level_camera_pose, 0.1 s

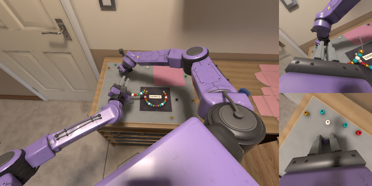R -116 676 600, -34 87 37, 73 0 68, 30. L -76 532 409, 18 14 97, 81 54 -23, 13. Base. Head -32 58. Camera 1504, 0 85 53, 100 0 0
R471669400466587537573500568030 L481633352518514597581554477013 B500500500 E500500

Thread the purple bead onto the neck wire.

R471669400466587537573500568000 L481633352518514597581554477000
